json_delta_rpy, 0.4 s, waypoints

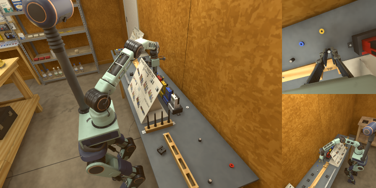R 523 422 890, 1 0 -100, -6 -100 0, 15. Base. Camera 114 -658 1590, 18 77 -61, 95 -30 -9

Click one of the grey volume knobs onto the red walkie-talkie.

{"arm": {"position": {"x": -2.3, "y": -18.9, "z": 99.1}, "rotation": {"roll": -0.1, "pitch": 0.1, "yaw": 0.0}, "grip": 0.00}, "base": {"forward": -0.2, "left": 0.2, "turn_left": 0.0}}
